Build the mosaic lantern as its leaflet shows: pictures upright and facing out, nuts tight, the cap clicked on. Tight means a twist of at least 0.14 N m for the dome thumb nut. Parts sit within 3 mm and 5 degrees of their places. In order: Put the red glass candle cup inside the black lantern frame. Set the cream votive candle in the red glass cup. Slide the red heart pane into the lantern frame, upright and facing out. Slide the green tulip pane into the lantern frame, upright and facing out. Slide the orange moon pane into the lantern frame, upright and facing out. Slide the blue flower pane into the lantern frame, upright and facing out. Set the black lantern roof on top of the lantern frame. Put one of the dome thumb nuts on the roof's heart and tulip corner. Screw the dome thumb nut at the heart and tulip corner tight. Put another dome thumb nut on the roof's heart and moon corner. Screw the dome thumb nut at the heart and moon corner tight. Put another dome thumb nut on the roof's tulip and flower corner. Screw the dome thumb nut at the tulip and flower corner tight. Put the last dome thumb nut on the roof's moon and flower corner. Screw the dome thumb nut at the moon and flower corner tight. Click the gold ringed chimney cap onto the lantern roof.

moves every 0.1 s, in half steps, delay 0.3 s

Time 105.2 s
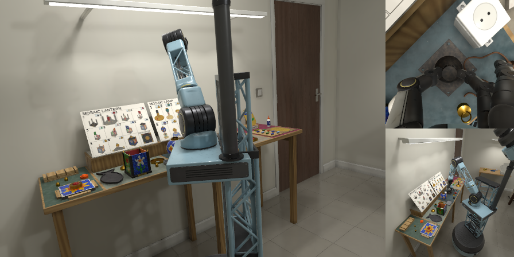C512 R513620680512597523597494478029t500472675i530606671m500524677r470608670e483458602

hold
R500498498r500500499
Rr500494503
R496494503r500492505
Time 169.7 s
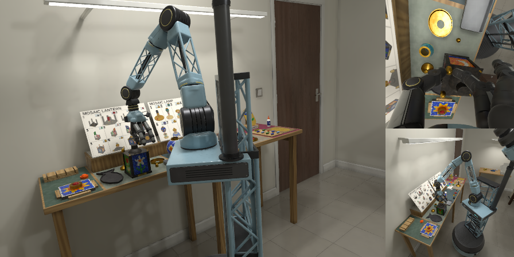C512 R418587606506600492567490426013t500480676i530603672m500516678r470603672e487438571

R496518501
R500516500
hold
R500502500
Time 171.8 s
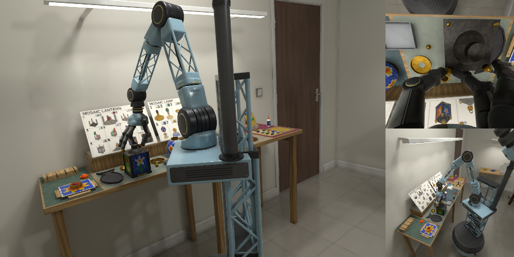C512 R417591606493600496410492456013t500480676i530603672m500516678r470603672e480434559

R498502500500576498500
R498504500497576496500
R498504500497578496500
R498504500497578494500
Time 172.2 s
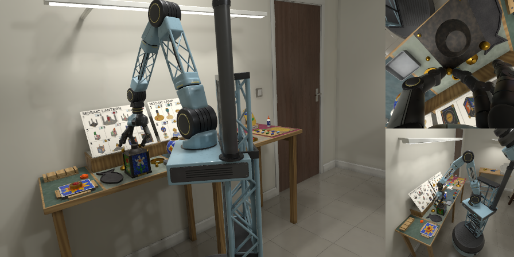C512 R417591606493600501401493516013t500480676i530603672m500516678r470603672e477433554

R498504500495582495500
R498504500493588497500
R500504500493590497500
R500506500495592497500
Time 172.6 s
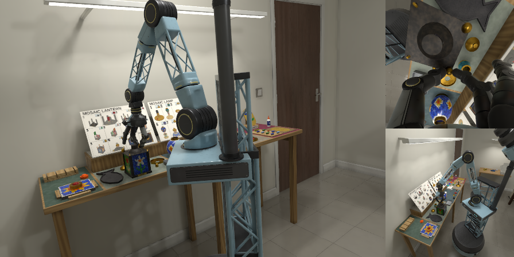C512 R417591606497600502426497567013t500480676i530603672m500516678r470603672e472433551

R500506500496594499500
R500504500498594500500e489502496
R500504500500592500500
R500504500502588500500
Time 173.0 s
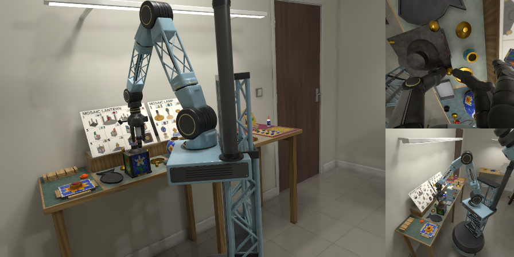C512 R417591606500600499483501599013t500480676i530603672m500516677r470603672e468434550

R500504498504584497500
R500502498504582497500
R498502498503582495500
R498502500503582493500
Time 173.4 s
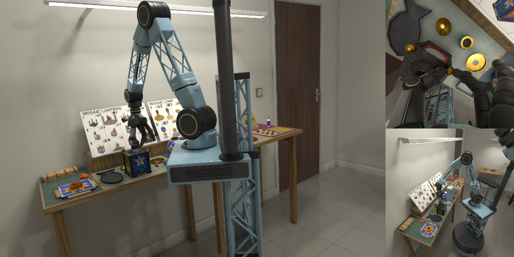C512 R418591606500600499549501587013t500480676i530603672m500516677r470603672e465434548

R498502500503582493500
R498502500503584493500
R498502500501588494500
R498502500499594494500
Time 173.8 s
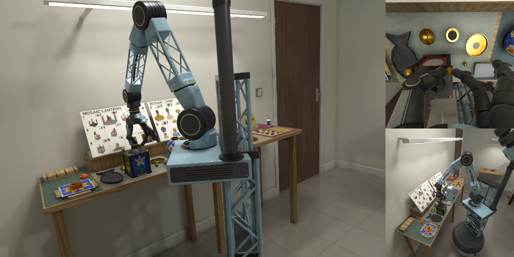C512 R418591606503600500590497543013t500480676i530603672m500516678r470603672e461435543

R500500500499600496500
R500500500500598498500e477510494
R500502500500590498500
R500502500500560500500
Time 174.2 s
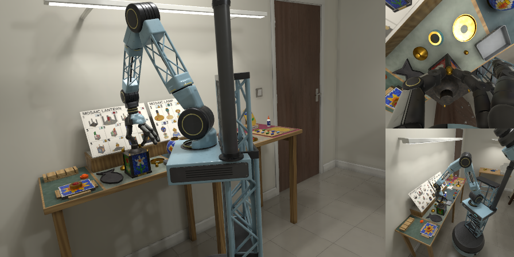C512 R417591606508600498597492479013t500480676i530603672m500516678r470603672e454437540

R500500500500512500500
R502498500500464500500t500503499m500497499
R500496500500424500500t500501500m500499500
R500494500500404500500t500499500m500501500
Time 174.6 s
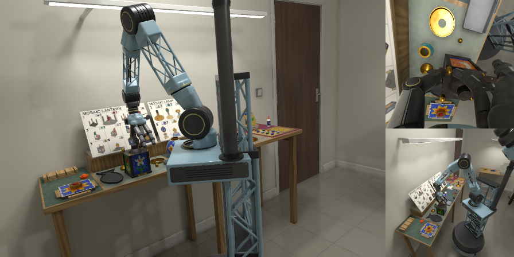C512 R417591606506600494566491426013t500480676i530603672m500516678r470603672e450439538

R502492500500400502500
R502492500501404504500t500498500m500501500
R500496500499410506500m500502500
R502500500499416506500t500497500i500507496m500504500r500507496
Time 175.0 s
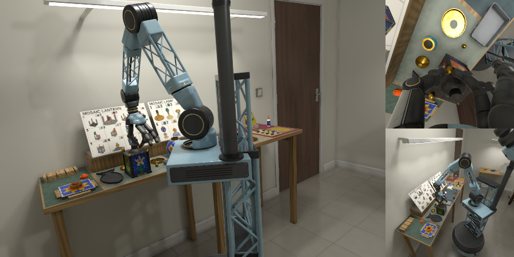C512 R418590606508600497593491464014t500479676i530603672m500516678r470603672e453437539

R500502500499420506500t500498500i500513492m500504500r500513491
R500500500497422507500i500514491r500515490
R500500502497422505500i500513491m500502500r500513491
R500500502497420505500i500510492r500509494
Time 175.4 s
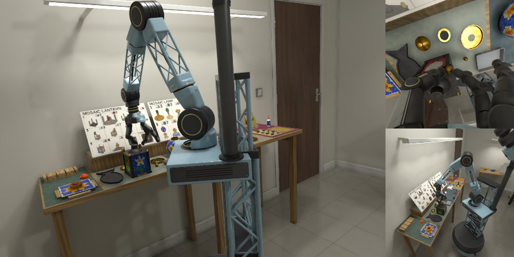C512 R418590606505600501595495531018t500478676i530603672m500518678r470604672e460435541

R500500500496418503500i500508494r500506495e522498523
R500500500496418503500i500505496r500503497
R500500502498414500500r500502498
R500500500500410500500r500505496
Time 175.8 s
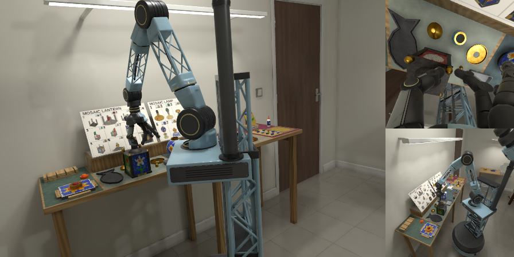C512 R417590607501600500560500580022t500476676i530619661m500521678r470621660e465434545

R498500498502410500500i500502498
R500500498504410501500i500503497r500503497
R500498498504410501500
R502498498505414503500
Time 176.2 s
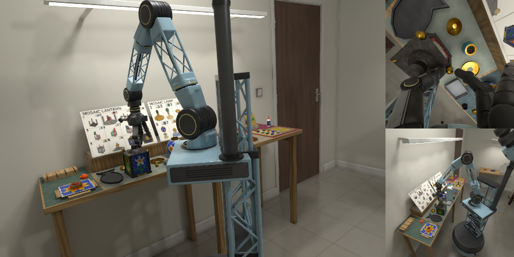C512 R417590607500600499499501600022t500476676i530622659m500522678r470622660e468434549

R500500500505418505500
R500500500505420505500
R500498498503422506500
R502498498503424504500
